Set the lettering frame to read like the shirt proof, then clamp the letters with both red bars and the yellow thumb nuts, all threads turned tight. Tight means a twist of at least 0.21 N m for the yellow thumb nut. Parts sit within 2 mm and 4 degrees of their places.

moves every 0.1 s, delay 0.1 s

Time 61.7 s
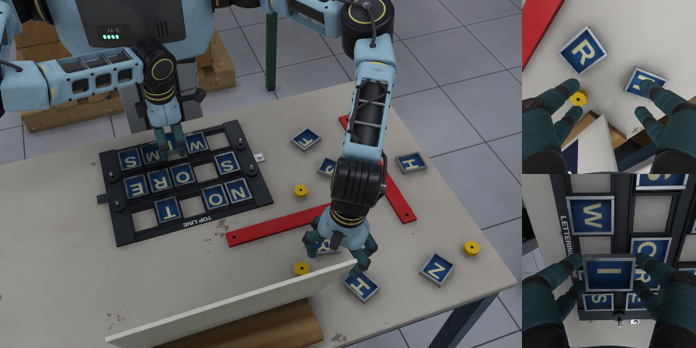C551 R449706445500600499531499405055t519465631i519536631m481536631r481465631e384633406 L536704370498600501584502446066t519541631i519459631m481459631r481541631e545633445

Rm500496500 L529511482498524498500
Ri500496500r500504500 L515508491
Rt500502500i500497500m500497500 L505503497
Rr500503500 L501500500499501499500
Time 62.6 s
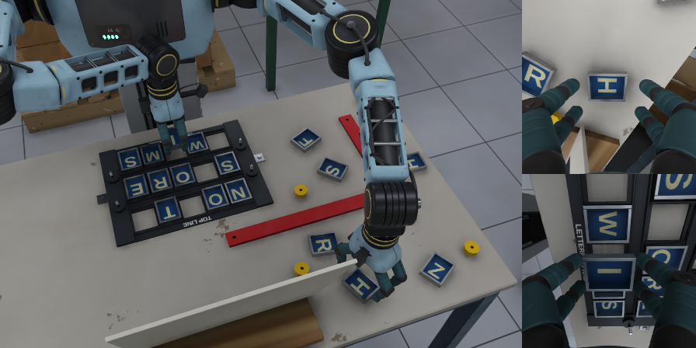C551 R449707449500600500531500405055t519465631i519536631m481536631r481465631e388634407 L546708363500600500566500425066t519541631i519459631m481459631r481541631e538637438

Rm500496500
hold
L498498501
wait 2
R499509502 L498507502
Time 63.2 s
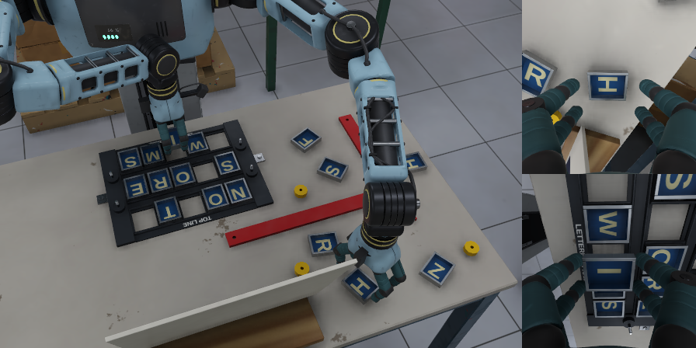C551 R449707449500600500531500405055t519465631i519536631m481536631r481465631e388634407 L546708363500600500566500425066t519541631i519459631m481459631r481541631e538637438

R499517502500499500500i500497500m500497500 L497515503500501500500
R499521502 L497522503
R499518501 L498522502
R499513501 L499518501
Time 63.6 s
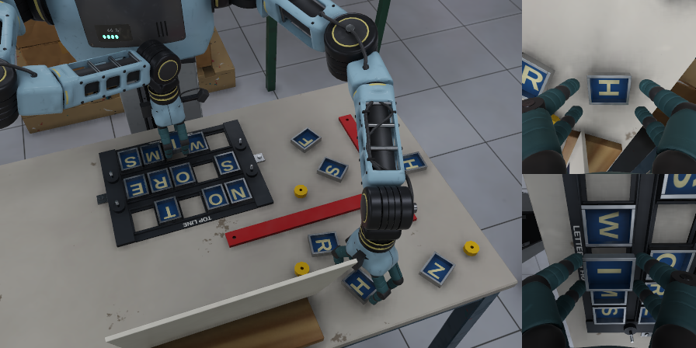C551 R449711449500600500532500405055t519465631i519536631m481536631r481465631e389636407 L545712363500600500566500425066t519541631i519459631m481459631r481541631e538639438

R499509501 L499511502
R499506501i500496500 L499505502
Lt500494500i500505500m500505500r500495500
R499502501 L499500501
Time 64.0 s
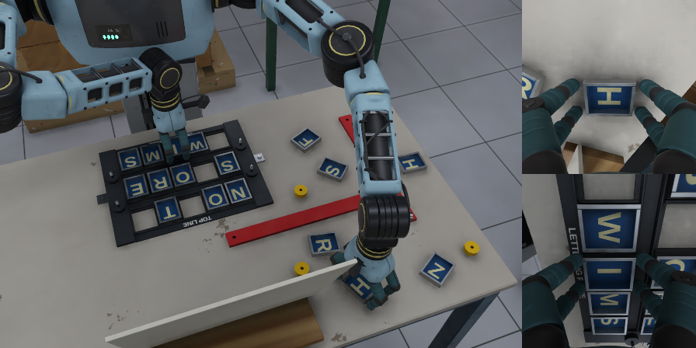C551 R449715449500600500532500405055t519465631i519536631m481536631r481465631e390638407 L545717363500600500566500425066t519541631i519459631m481459631r481541631e537641437

Ri500497500r500503500 L499500501m500505500r500495500
R499500501t500501500i500499500m500499500r500501500 Lt500496500i500505500m500506500r500494500
R499497501t500499500i500501500m500501500r500499500 Lt500491499i500513498m500513498r500487498
R499492501t500496500i500503500m500503500r500497500 L499498501t500489498i500518497m500517497r500483497
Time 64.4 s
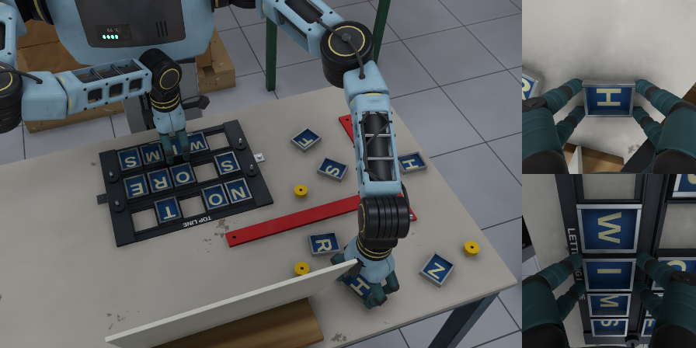C551 R449716449500600500532500405055t519465631i519536631m481536631r481464631e390638407 L545717363500600500566500425056t519536631i519463631m481464631r481536631e537642437

R499486500t500495500i500505500m500505500r500495500 L499495501t500492499i500513498m500513498r500487498
R499479500i500504500 L498486501t500495500i500509499m500509499r500492499
R497476499500501500500 L496477503t500497500i500506499m500506499r500494499
R491477493500508500500t500499500m500501500 L487469508500501500500t500498500i500505500m500504500r500496500
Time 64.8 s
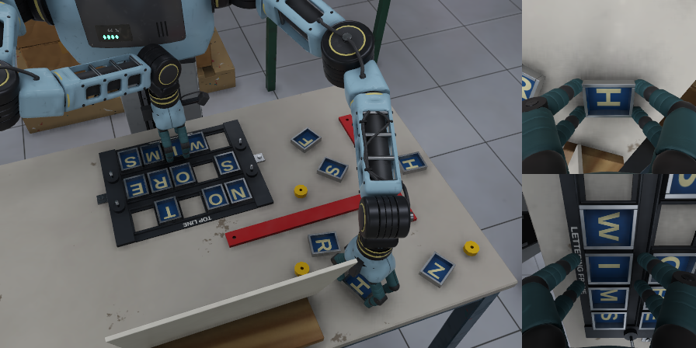C551 R449712449500600500532500405064t519460631i519540631m481540631r481461631e389636407 L545716363500600500566500425053t519534631i519465631m481465631r481535631e537641437

R483481484500517500500 L474466517500502500500t500498500i500503500m500503500r500497500
R470486470500531500500 L456471526500504500500t500499500i500502500m500502500r500498500
R459489459500542500500 L441479535500506500500m500502500r500498500e519481521
R450492450500550500500 L428488540501507500500t500499500e514484518
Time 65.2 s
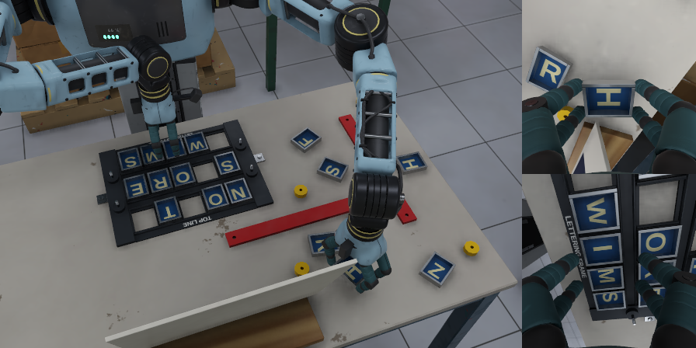C551 R445705444500600500515500401065t519459631i519541631m481541631r481459631e380633406 L539706367500600500564500423055t519535631i519464631m481464631r481536631e543635443

R445495445500555500500 L423494542501507500500t500498500i500504500m500503500r500497500e508489511
R443497443500557501500 L420497541501508501500t500497500i500505500m500504500r500496500e501493502
R442499442500558501500 L421498538501508501500m500505500r500495500
R443500442499559501500 L422499535501508501500
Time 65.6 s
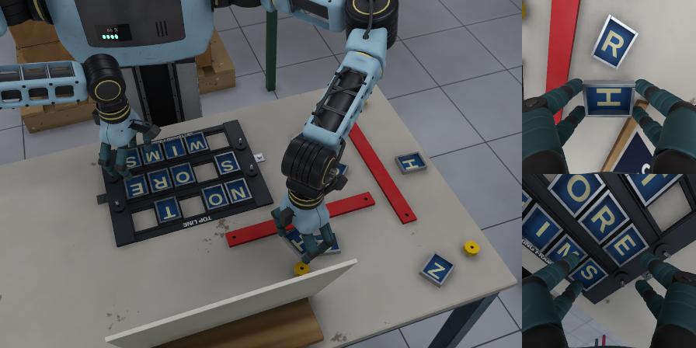C551 R427703426501600501456501410065t519459631i519541631m481541631r481459631e354631409 L514703381501600499558499418055t519535631i519464631m481464631r481536631e547631448

R443501441499559501500 L423499532501508501500m500504500r500496500
R442500441499559501500 L424499529501508501500t500498500i500503500m500503500r500497500e476497474
R442499441500558501500 L425500526501508501500t500499500m500502500r500498500e471497471
R444498443500556501500 L426501523501508501500i500502500e466498469
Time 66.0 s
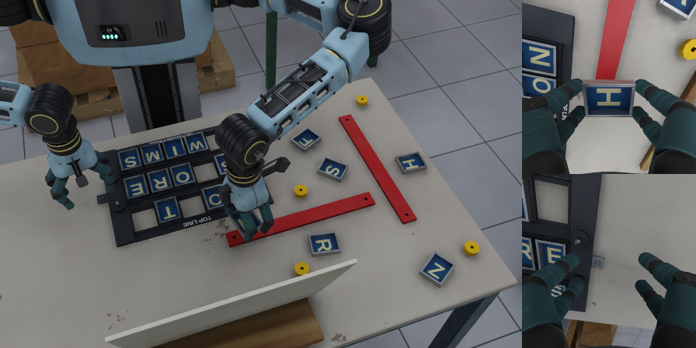C551 R408703406501600500409501459065t519459631i519541631m481541631r481459631e334632420 L488703392501600499550499413055t519535631i519464631m481464631r481536631e542630442

R448497447500553501500 L427501520501508501500e460500468
R458497457499544501500e488498512 L428501517500508501500t500498499i500504499m500504499r500496499
R468497468499533501500 L430502514500507501500t500497499i500505499r500495499
R481498481499520501500 L434503511500507501500t500497500m500505499
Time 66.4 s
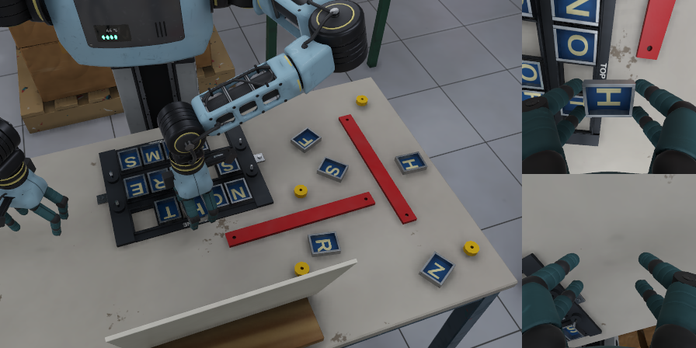C551 R390702388501600501402501520065t519459631i519541631m481541631r481459631e326632427 L464703398501600500542500409055t519535631i519464631m481464631r481536631e529629432

L439505509500507501500m500504499
L450508506500506501500t500498500i500504500m500503500r500497500
L463510504500505501500i500503500
L479508502m500502500r500498500
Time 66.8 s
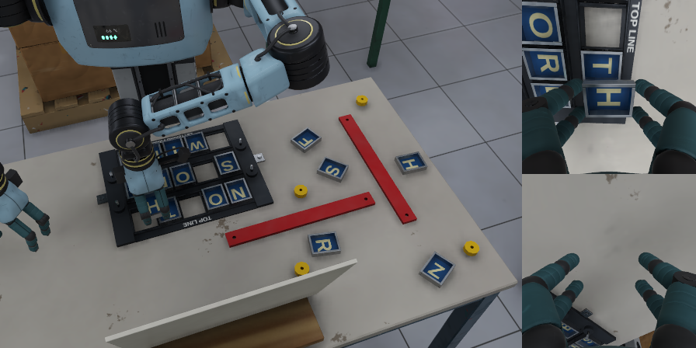C551 R385702383501600500407501537065t519459631i519541631m481541631r481459631e325632428 L442705401501600500534500406055t519535631i519464631m481464631r481535631e513631424

L491505501
Lm500503500r500497500
R501499501 L500500501
hold
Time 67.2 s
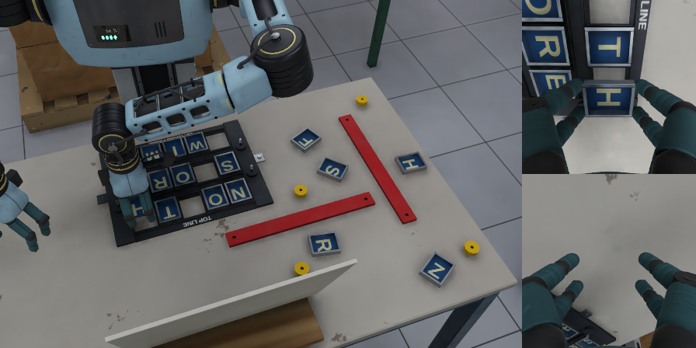C551 R385702383500600500407500537065t519459631i519541631m481541631r481459631e325632428 L437707402500600500532500405055t519535631i519464631m481464631r481536631e508633422

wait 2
R501499501
R502499501 L503500501
L504500501
R502499501
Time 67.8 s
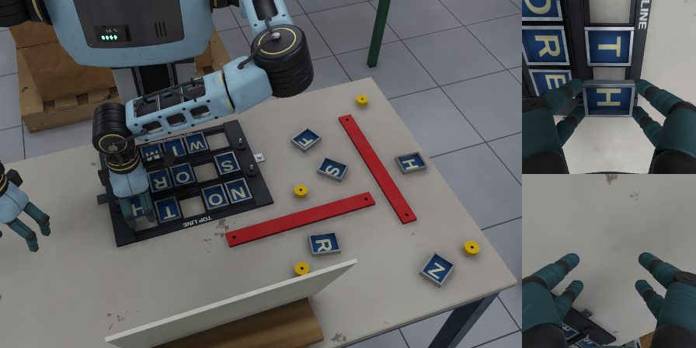C551 R385702383500600500407500537065t519459631i519541631m481541631r481459631e325632428 L437707402500600500532500405055t519535631i519464631m481464631r481536631e508633422

hold
hold
L501508501
L502516502e498507499
L502520502e497507499
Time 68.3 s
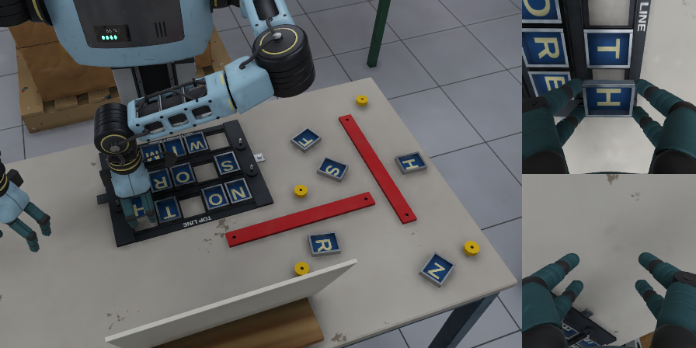C551 R386702383500600500407500537065t519459631i519541631m481541631r481459631e325632428 L437708402500600500532500405055t519535631i519464631m481464631r481536631e508633423

L502518502
L501514501
L501510501
L501506501
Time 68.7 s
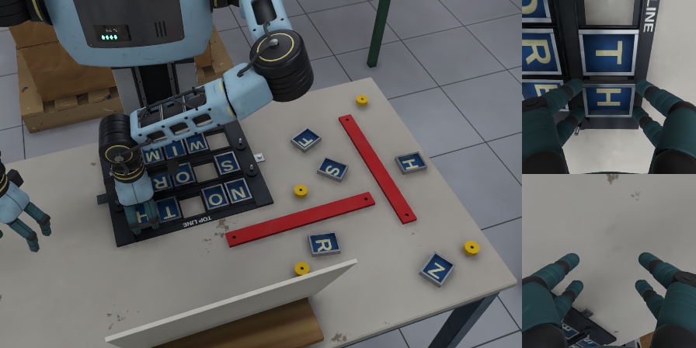C551 R386702383500600500407500537065t519459631i519541631m481541631r481459631e325631428 L438714402500600500532500405055t519535631i519464631m481464631r481536631e508636422

L501504501
hold
Lt500499500i500503500r500498500
R501499501 L501499501i500501500m500501500r500499500
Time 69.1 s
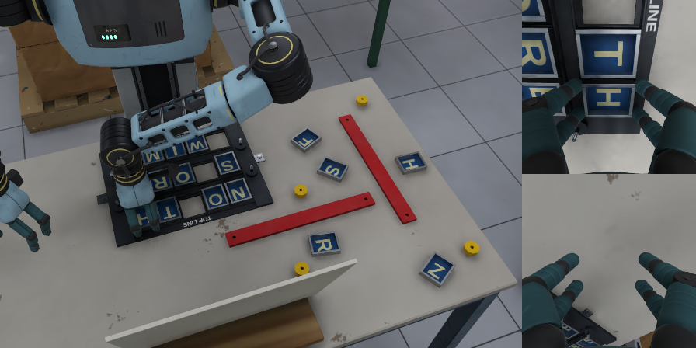C551 R386702383500600500407500537065t519459631i519541631m481541631r481459631e325631428 L438716402500600500532500405055t519535631i519464631m481464631r481535631e507637422

L501497501t500501500i500499500m500499500r500501500
L501492501t500503500i500497500m500497500r500503500
L500486501t500505500i500495500m500495500r500505500
L500479501
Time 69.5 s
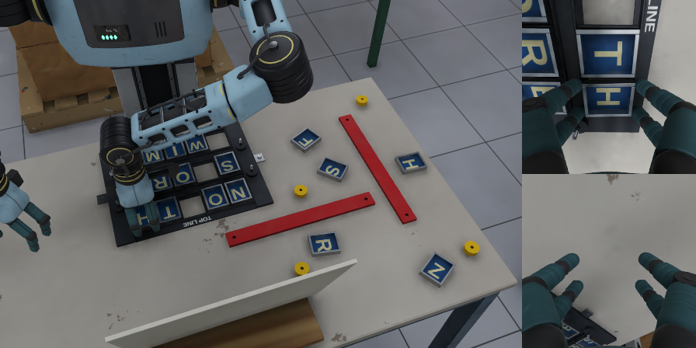C551 R386702383500600500407500537065t519459631i519541631m481541631r481459631e325631428 L438715402500600500532500405059t519537631i519462631m481462631r481537631e508636422

L503475502t500503500i500498500
L512477504500497500500m500499500
L525482508500493500500
L543486512500487500500e541489515
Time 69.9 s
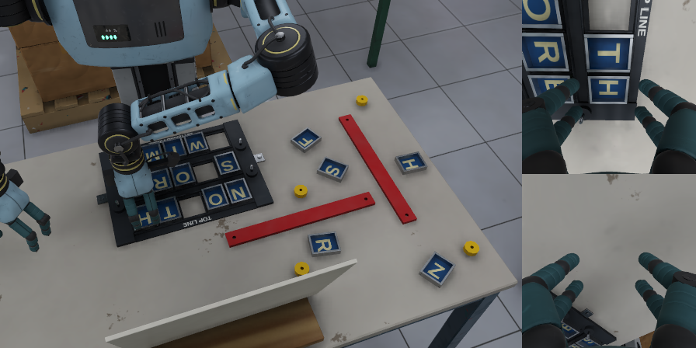C551 R386702383501600500407501537065t519459631i519541631m481541631r481459631e325631428 L440707402500600500533500406065t519541631i519459631m481459631r481540631e510633423

L559489516500483500500e552489523
L571492519500479500500e561490533
L578496522501477500500e565494543
L581497523501476499500e564496552
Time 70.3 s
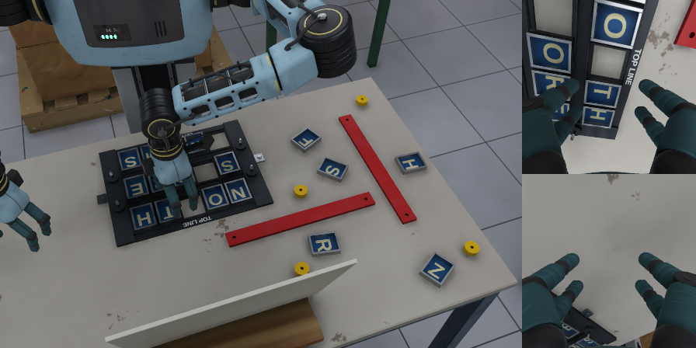C551 R386702383501600500407501537065t519459631i519541631m481541631r481459631e325631428 L459704407500600499552500414065t519541631i519459631m481459631r481540631e526629430

L581498524501476499500e560500560
L581498523501476499500e554504567
L581499523501476499500e548508574
L582500523501476499500e539511578
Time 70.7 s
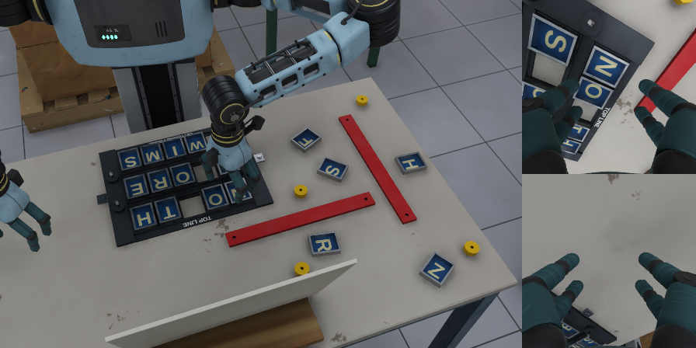C551 R386702383501600500407501537065t519459631i519541631m481541631r481459631e325631428 L487703414499600500573500432065t519541631i519459631m481459631r481541631e548628450

L581500523501475499500
L582500523501475499500
L581501524501475499500
L581501523500476499500e503517571
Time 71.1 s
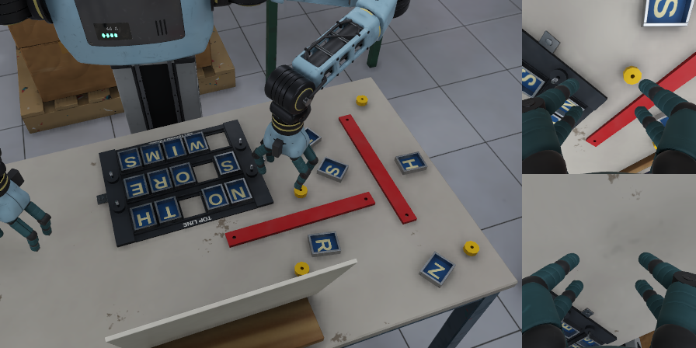C551 R386701383500600500407500537065t519459631i519541631m481541631r481459631e325631428 L514703421499600500590501456065t519541631i519459631m481459631r481541631e560633477

L581501523500476498500e496517563
L582501523501476498500e493517552
L582501523501475499500
L581502523501475499500
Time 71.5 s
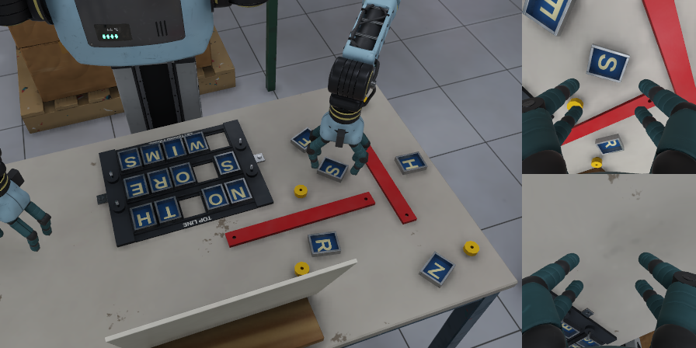C551 R386701383500600500407500537065t519459631i519541631m481541631r481459631e325631428 L542703428499600500598501482066t519541631i519459631m481459631r481541631e560638500

L581502523500475499500
L578503523500477499500
L574505521500478498500e497503508
L561509518501482498500e499503502
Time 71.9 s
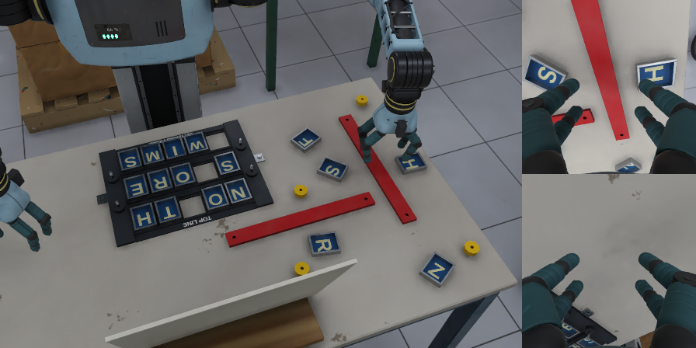C551 R386701383500600500407500537065t519459631i519541631m481541631r481459631e325631428 L568704435498600500599502510066t519541631i519459631m481459631r481541631e558641510

L546512514501486498500
L528510509
L513505505500496499500
L504501502
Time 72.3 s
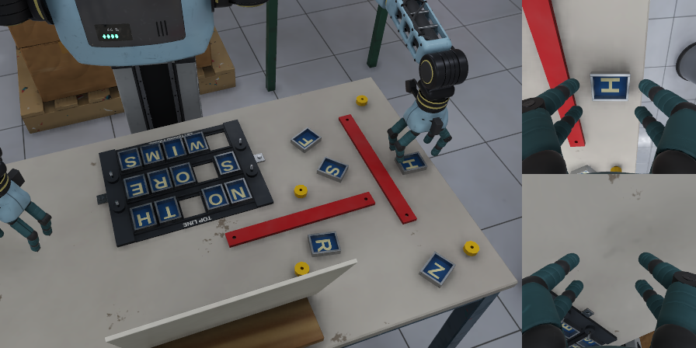C551 R386701383500600500407500537065t519459631i519541631m481541631r481459631e325631428 L583708439499600500597501525066t519541631i519459631m481459631r481541631e558642511

hold
hold
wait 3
L498499500
hold
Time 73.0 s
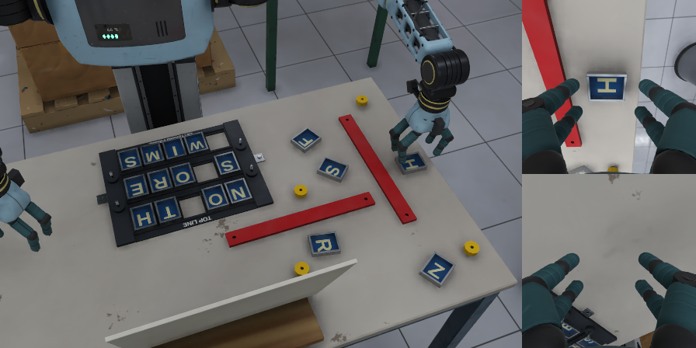C551 R386701383500600500407500537065t519459631i519541631m481541631r481459631e325631428 L584708439500600500597500526066t519541631i519459631m481459631r481541631e558642511

L498499501
L498499501
hold
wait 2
L498507500
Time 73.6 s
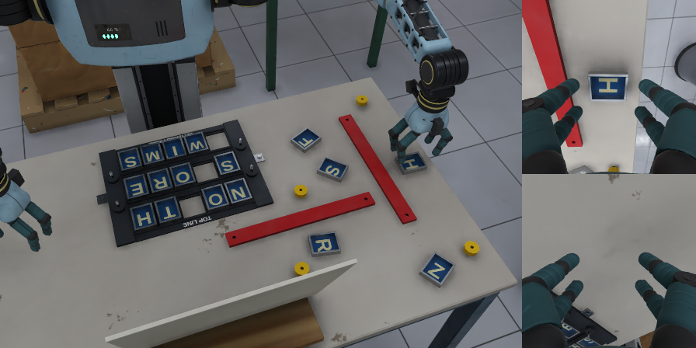C551 R386701383500600500407500537065t519459631i519541631m481541631r481459631e325631428 L583708439500600500597500526066t519541631i519459631m481459631r481541631e558642511

L498515499
L498522499
L499523500
L499518500
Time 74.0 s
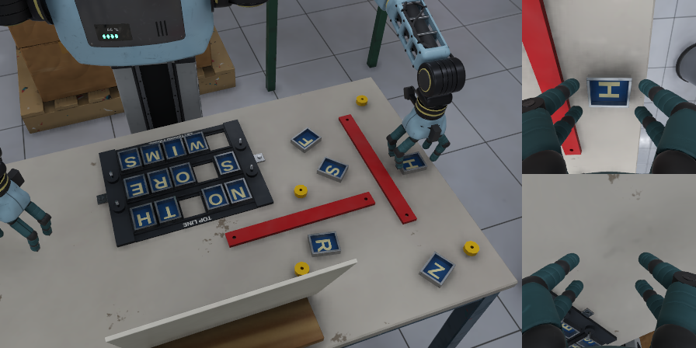C551 R386701383500600500407500537065t519459631i519541631m481541631r481459631e325631428 L583713439500600500597500526066t519541631i519459631m481459631r481541631e558641510

L499511501
L499505501
Lt500495500i500505500m500505500r500495500
L499501501
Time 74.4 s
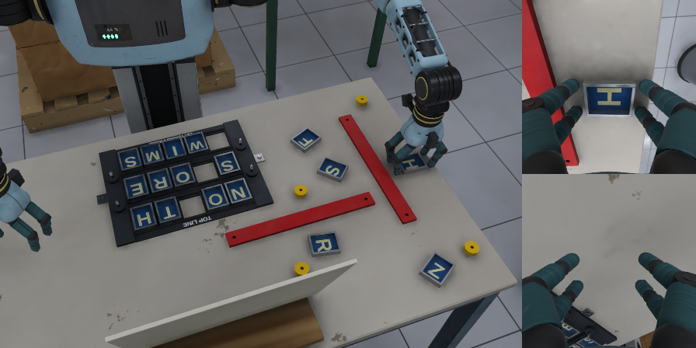C551 R386701383500600500407500537065t519459631i519541631m481541631r481459631e325631428 L583717439500600500597500526065t519541631i519459631m481459631r481540631e558641508

Lt500495500
Lt500496500i500506499m500505499r500494499
Lt500491499i500514498m500514498r500485498
L499498500t500487498i500520496m500520496r500480496
L499495501t500490499i500515498m500514498r500486498
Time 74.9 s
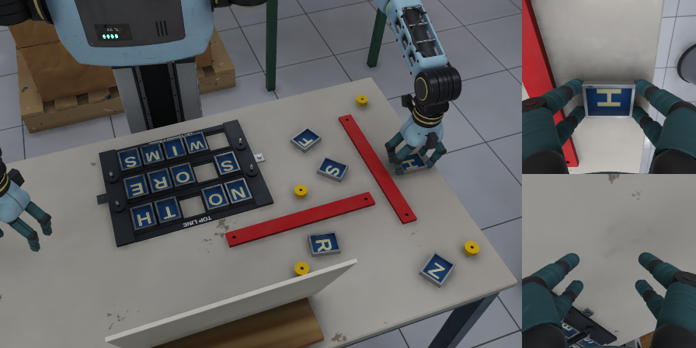C551 R386701383500600500407500537065t519459631i519541631m481541631r481459631e325631428 L583717439500600500597500526054t519535631i519465631m481465631r481535631e558641508

L499486501t500494499i500510499m500510499r500490499
L497477501500501500500t500496500i500507500m500507500r500494500
L489469498500504500500t500497500i500505500m500504500r500496500
L478467495500509500500t500498500i500504500m500503500r500497500
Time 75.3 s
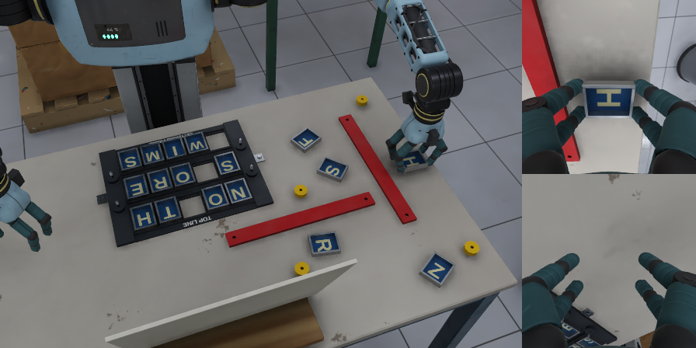C551 R386701383500600500407500537065t519459631i519541631m481541631r481459631e325631428 L583714439500600500597500526054t519534631i519465631m481465631r481535631e558641509

L462473492500516500500t500499500i500503500m500502500r500498500e498503505
L448481489500521500500i500502500r500499500e499504502
L436489488500526500500t500499500m500501500
L429494488500528500500t500498500m500502500r500498500
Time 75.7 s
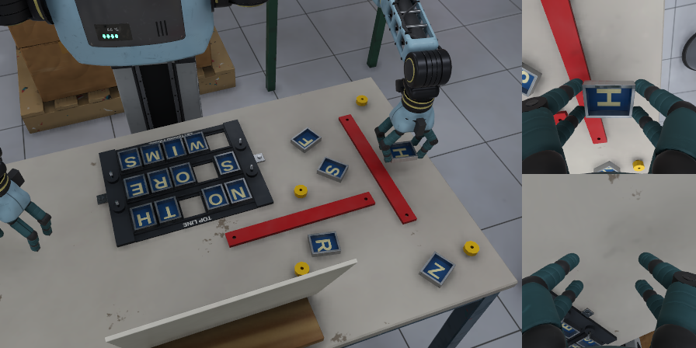C551 R386701383500600500407500537065t519459631i519541631m481541631r481459631e325631428 L573705436500600500599500511055t519535631i519464631m481464631r481536631e557642511

L426497490501530500500t500497500i500504500m500504500r500496500
L424498491501530501500i500505499m500505499r500495499
L422499492500530501500
L421500494500530502500m500504499r500496499
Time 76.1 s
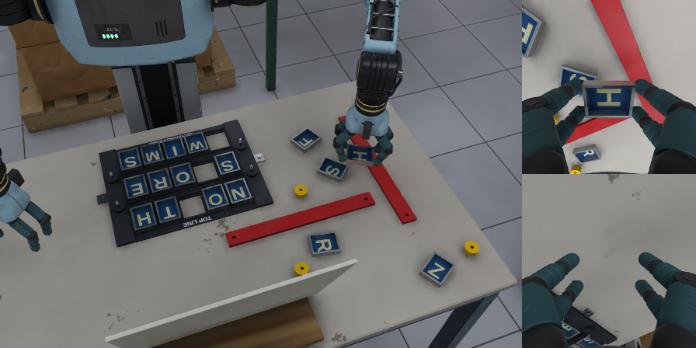C551 R386701383500600500407500537065t519459631i519541631m481541631r481459631e325631428 L549703432502600500597499477055t519535631i519464631m481464631r481535631e559640508

L419500496500530502500t500498500i500503500m500502500r500497500
L419500498500530502500i500502500r500498500
L418501500500530501500t500499500
Re500500501 L417501502500530501500t500498500i500503500m500503500r500497500e497485427
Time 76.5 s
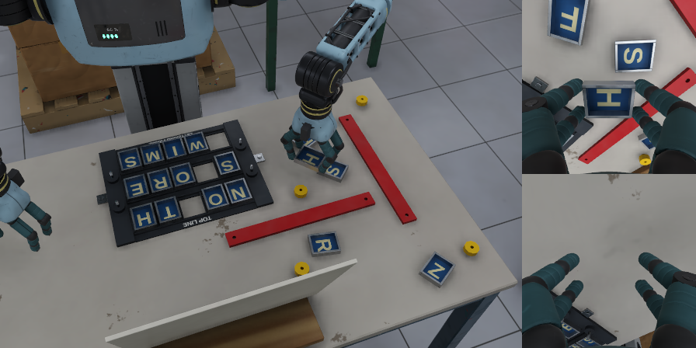C551 R386701383500600500407500537065t519459631i519541631m481541631r481459631e325631428 L522703430501600500584499445055t519535631i519464631m481464631r481536631e561637495

L415502504501530501500i500504500m500504500r500496500e488483416
L415502505501530501500t500497500i500505500m500505500e476483409
L418504507501529501500e465487410
L422505507500527502500m500504500e455492417
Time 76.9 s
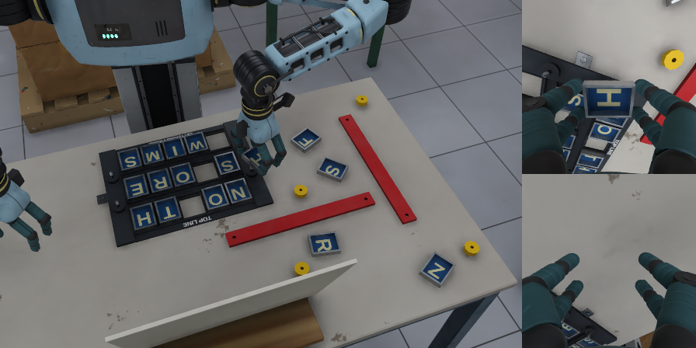C551 R386702383500600500407500537065t519459631i519541631m481541631r481459631e325632428 L494703431502600500560499420055t519535631i519464631m481464631r481535631e558632468

L434509508500522502500t500498500i500503500m500502500r500497500e455497432
L449511507500517502500i500502500r500498500
L469509506
hold
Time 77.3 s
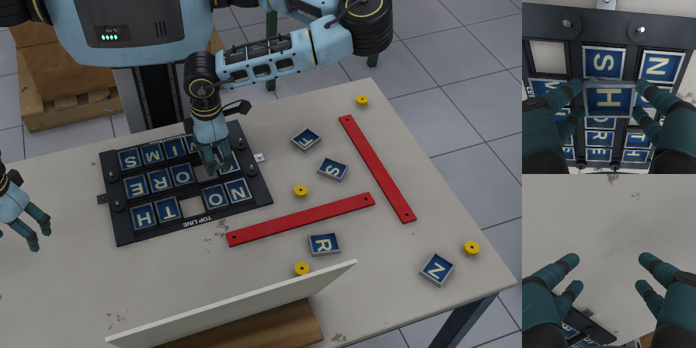C551 R386702383500600500407500537065t519459631i519541631m481541631r481459631e325632428 L471706433501600500536499407055t519535631i519464631m481464631r481536631e543630443

Li500503499
L500500501500501501500r500497499
Li500504499m500503499
Lr500497500
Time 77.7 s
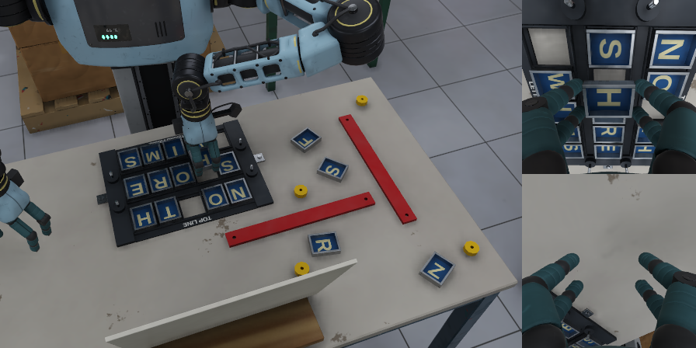C551 R386702383500600500407500537065t519459631i519541631m481541631r481459631e325632428 L467707434500600500532500405055t519535631i519464631m481464631r481536631e540630440

hold
R506500499 L501505501i500503500m500503500
R516500494 L502514501
R532501487 L502520501
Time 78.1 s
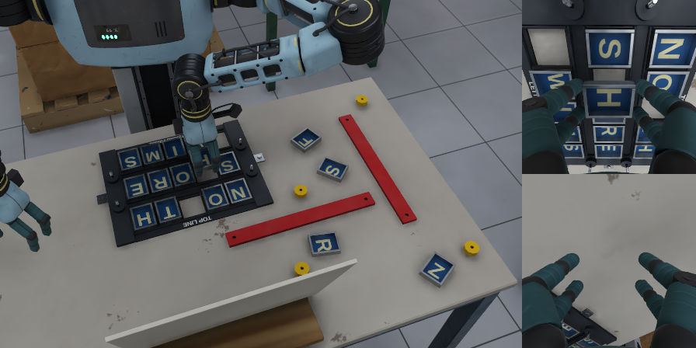C551 R386702383500600500407500537065t519459631i519541631m481541631r481459631e325632428 L467707434500600500532500405055t519535631i519464631m481464631r481536631e540631440

R548502479 L502520501t500497499
R561502473e555498461 L501516501i500504500
R570502469 L501511501
R574501468 L501507501t500498500i500503500
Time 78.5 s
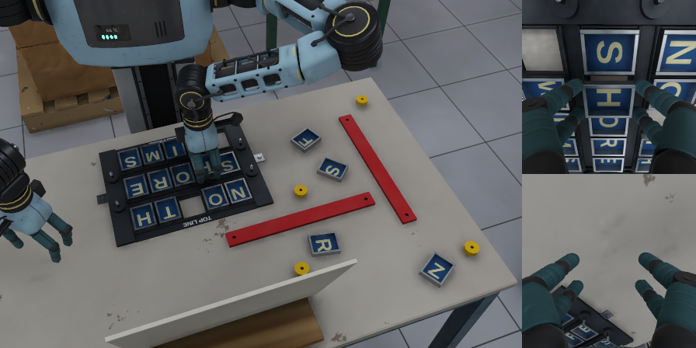C551 R400702377500600501407500537065t519459631i519541631m481541631r481459631e337632418 L468714433500600500532500405055t519535631i519464631m481464631r481536631e540634439

R576501467 L500504501m500503500
R575502468 L500503501r500498500
R572503469
R563504473 L500500501t500499500i500502500m500501500r500499500
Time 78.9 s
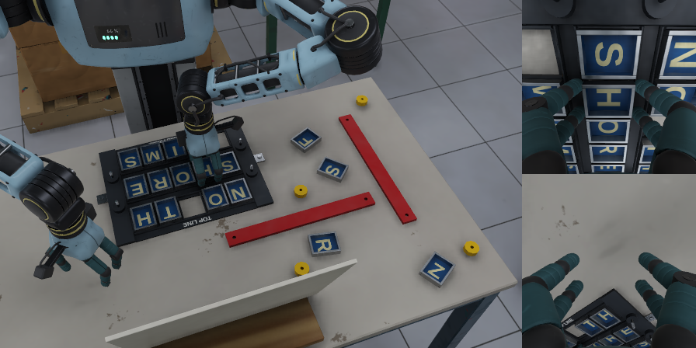C551 R424703365500600501407499537065t519459631i519541631m481541631r481459631e363634407 L468716433500600500532500405055t519535631i519464631m481464631r481536631e539635439

R551504478 L500499501t500500499i500501500m500501500r500499500
R534502485 L500495501t500502500i500498500m500498500r500502500
R518500493 L499489501t500504500i500495500m500496500r500505500
L499482501t500505500i500495500m500495500
